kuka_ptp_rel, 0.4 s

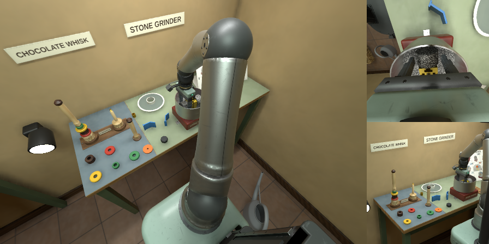R joints 43 28 20 106 -13 48 73, 482 -227 126, 0 0 -100, 100 1 0, 70. Torso joints 494. Camera -4 108 699, 52 -35 -78, -55 -83 0

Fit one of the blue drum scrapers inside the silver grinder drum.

PTP_REL {A1 -0.18, A2 -5.20, A3 3.50, A4 -2.86, A5 1.72, A6 8.02, A7 -9.06}
GRIP(57.0)
